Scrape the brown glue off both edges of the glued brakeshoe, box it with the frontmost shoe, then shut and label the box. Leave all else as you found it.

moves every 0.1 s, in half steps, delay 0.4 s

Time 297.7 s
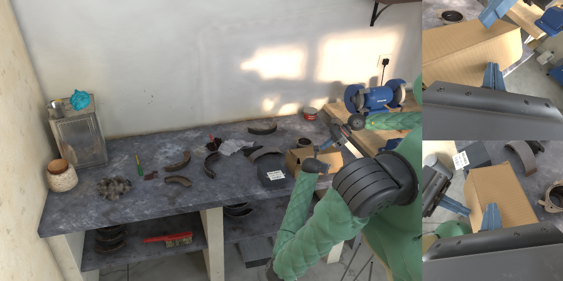C535 R629770610429570498497500600000e782704565 L627780592549550571582500443000e551789442

R543420498496500499500 L499480496
R550420494487498499503 L499482496500502500500
R549444499477498497500 L499480496500504500500
R541476499466496496503 L499480496
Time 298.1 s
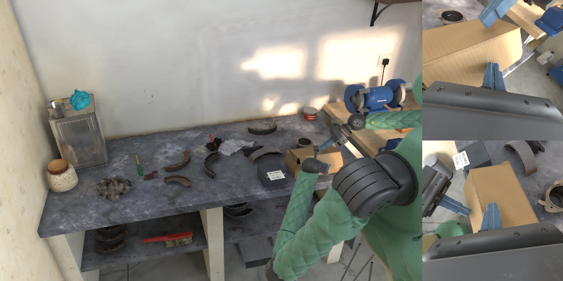C535 R629768610429570498497500600000e783701565 L627780592549551571582500443000e551790442

R533498498462494497500 L497482497
R530504497462494497500e489508507 L497482497500502500500
R530506495462496497500e486508510 L499480496500504500500
R530504497462496497505 L499480496
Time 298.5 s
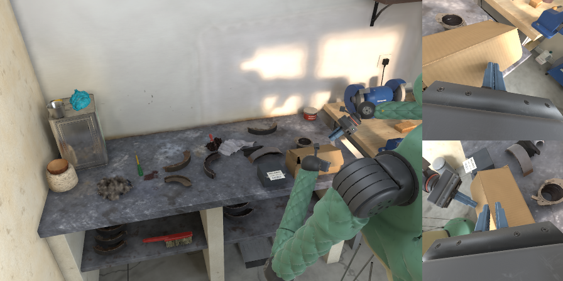C535 R639754610430571492497508600013e791694562 L627776591551550570581500442000e549789444

R532504496462496497500 L499486496
R532504496462496497500
R532504496462496497500
R531502499462494497505
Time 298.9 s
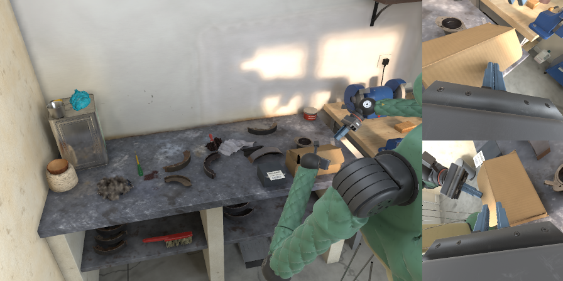C535 R645755610432568473494532595016e790694562 L627774591552550569580500440000e547788445

R531500499462494497500
R531502499462496497500
R531502499462496497500
R528506497464496496504
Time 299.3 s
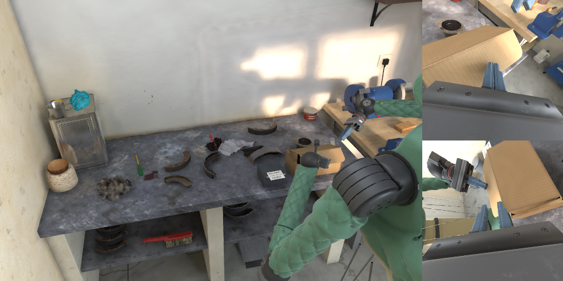C535 R653756610434558451493559580021e788697562 L627772591552550569580500440000e547788446

R518526490468496497500
R508548482475496498500e466534512
R497556478485498499500e469534509
R489552480e471530509
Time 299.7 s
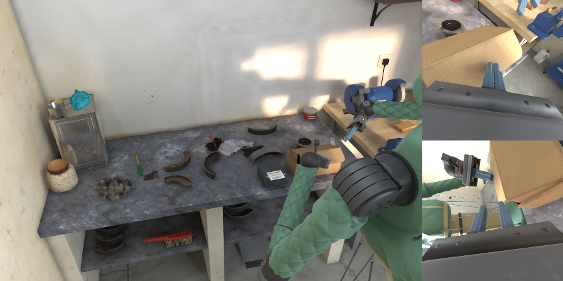C535 R660757611437543435492579561026e785700564 L627772591552550569580500440000e547788446

R490530486500500500500
hold
R500498498
hold
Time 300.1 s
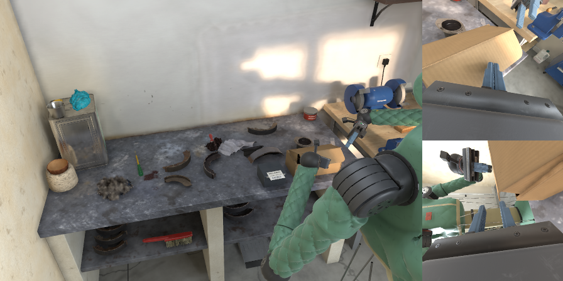C535 R662766608439531427492589545030e781706565 L627772591552550569580500440000e547788446

hold
hold
hold
R497496497
hold
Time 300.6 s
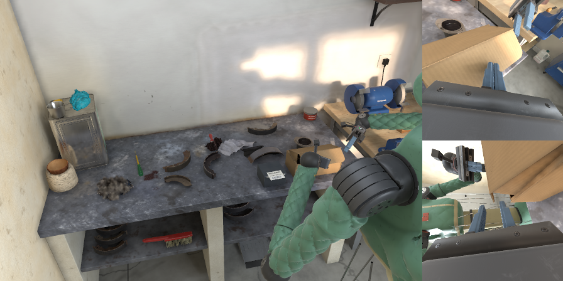C535 R661770607439531427492589545030e780707565 L627772591552550569580500440000e547788446

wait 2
R487504479491500498500
R476510458485500495500
R468514452487500497500
R470510460494500499500
R473508463
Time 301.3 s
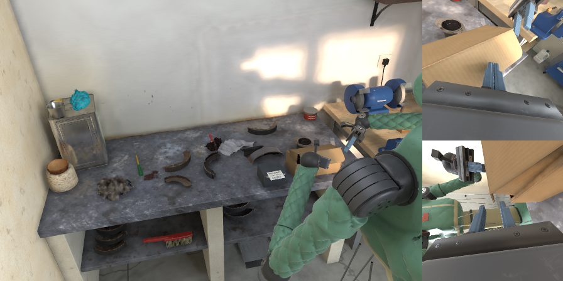C535 R661770607439531427492589545030e780707565 L627772591552550569580500440000e547788446

R476508469
R485504479
hold
hold
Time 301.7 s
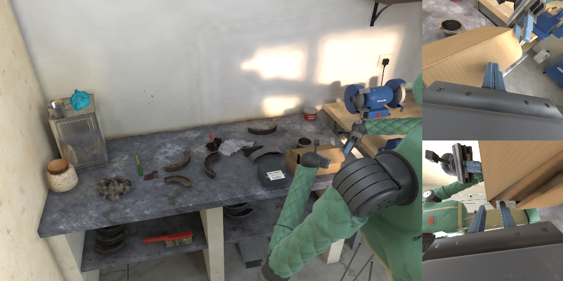C535 R655773599440526424493593537030e778711564 L627772591552550569580500440000e547788446

R500496498500500500492
hold
R500496498500500500492
R500496498500500500492
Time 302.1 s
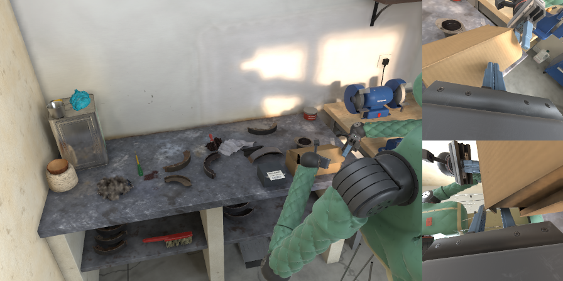C535 R652774595440526424493593537030e778712564 L627772591552550569580500440000e547788446

R500496498500500500492
R499498496500500500494
R499498496500500500496
R499496496500500500497
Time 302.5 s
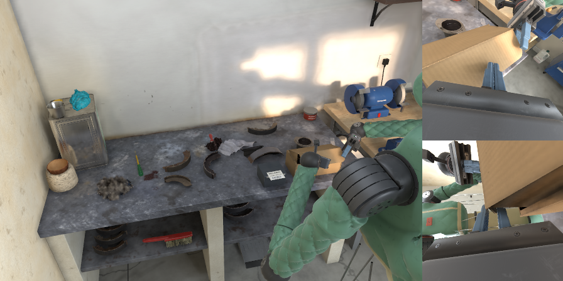C535 R652774595440526424493593537019e778712564 L627772591552550569580500440000e547788446

L498500500
hold
L500496498
R498488499498500499497 L500484492
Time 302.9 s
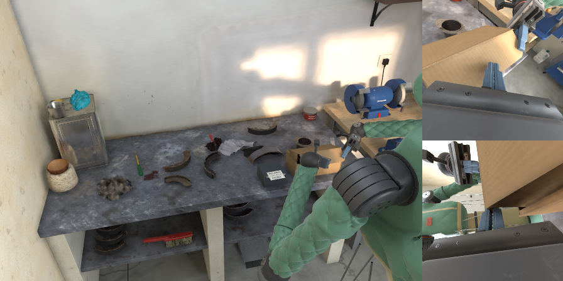C535 R652774595440526424493593537003e778712564 L627771591552550569580500440000e547788446

R499480502493500497500 L502470489
R497474507491500498500 L500460492
R496472509491500498500 L500458498
R496470511491500498500 L497462505
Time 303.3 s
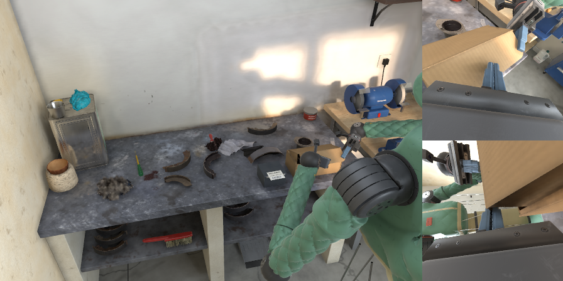C535 R652774595440526424493593537003e778712564 L627771591552550569580500440000e547787446

R495472514491500498500 L496466509
R495474514 L496474509
R495478515500500500500 L496482511e506496525
R495482514504500501500 L496490511e507498521
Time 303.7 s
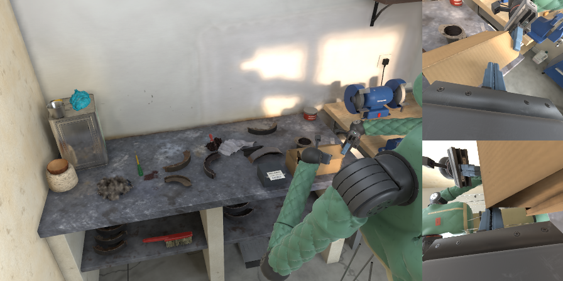C535 R652769597440522423495595531002e777711565 L627764590552550569580500440000e546787448

R495486514509500502500e485494514 L496496511
R496492509511500502500 L498502509
R496494509513500501500 L498506509
R497498505513500501500 L497508507
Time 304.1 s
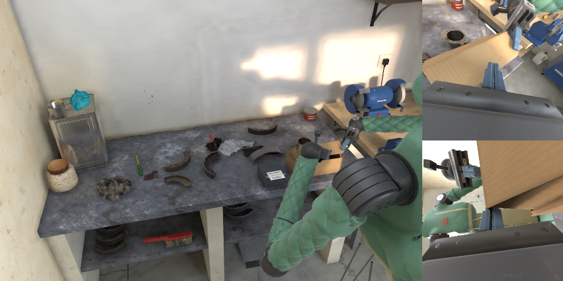C535 R651765600440520422495596528002e776711566 L626760593552550569580500440000e547786452

R497498505511500502500 L497508505
R498498500509500502500 L497506503
R498498499506500501500 L498506500
hold
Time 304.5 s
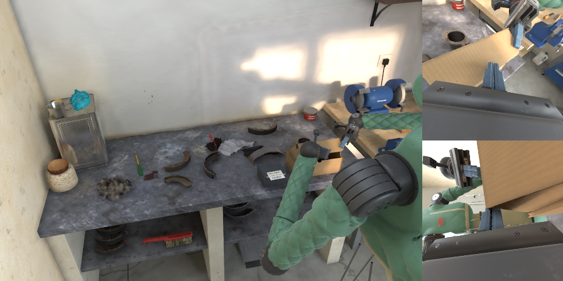C535 R651764603440524424494594535002e776709567 L626761595552550569580500440000e547786454

L500500498
hold
hold
hold
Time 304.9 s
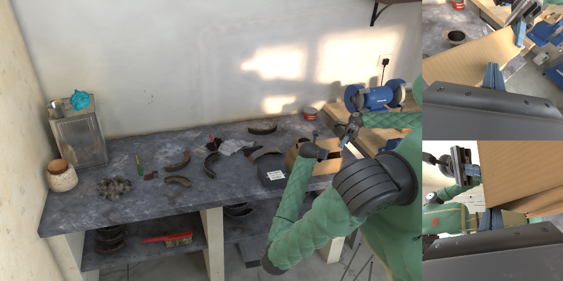C535 R651764604440528425493592540002e776708567 L626763597552550569580500440000e547786454

hold
hold
hold
R499496496500500500511
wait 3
R503496503
R515490519
R524484531502500500500
R529482536
